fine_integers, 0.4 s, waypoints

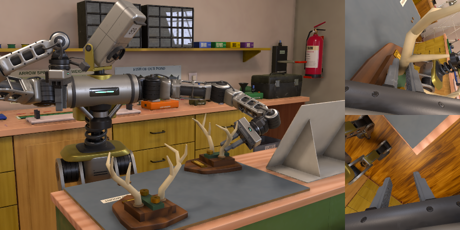R 291 -195 272, -2 -2 -100, 92 -39 -1, 44. L 410 369 100, -15 -88 -45, -71 -22 67, 15. Base. Camera 1568 -394 456, -89 42 -17, 43 90 0
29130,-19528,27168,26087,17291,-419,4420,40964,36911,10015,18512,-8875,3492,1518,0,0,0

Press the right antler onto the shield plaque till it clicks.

29139,-19531,27201,26088,17291,-419,4420,40966,36901,8979,18588,-8836,3585,0,1,-2,-1
